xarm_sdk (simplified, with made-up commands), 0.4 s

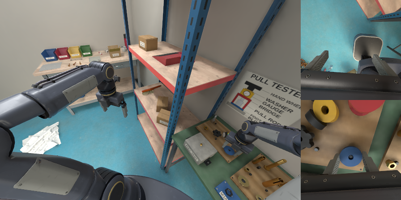R 463 -338 23, 0 0 -100, -51 -86 0, 54. L 331 314 267, 0 0 -100, 0 -100 0, 110. Base. Camera 52 27 666, 71 24 -66, 33 -95 0
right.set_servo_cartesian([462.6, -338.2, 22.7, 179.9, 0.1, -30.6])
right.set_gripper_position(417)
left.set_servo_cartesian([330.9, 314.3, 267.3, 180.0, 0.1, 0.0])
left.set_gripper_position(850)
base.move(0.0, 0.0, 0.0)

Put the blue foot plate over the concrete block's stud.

right.set_servo_cartesian([461.0, -322.3, 75.6, 179.9, 0.1, -30.6])
right.set_gripper_position(354)
left.set_servo_cartesian([330.8, 314.4, 267.3, 180.0, 0.1, 0.0])
base.move(-0.1, 0.0, 0.0)
